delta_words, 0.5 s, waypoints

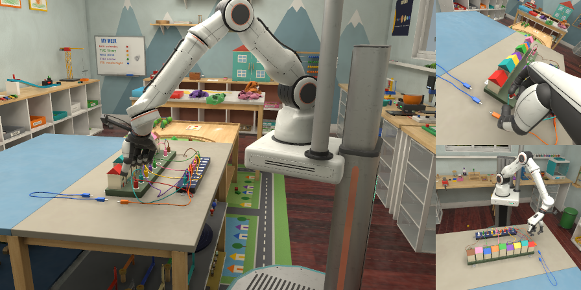R -318 466 1228, -28 96 -2, -2 2 100, 17, tips 25 39 155, 24 94 157, 9 62 106, -14 57 94, -31 55 84. Base. Camera 1338, 0 28 96, 100 -2 0

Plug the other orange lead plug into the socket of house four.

R left 11 down 43 near 22 tipaway 5 cw 33 tipleft 6t500499500i500500500m500500501l500500500 B500500500
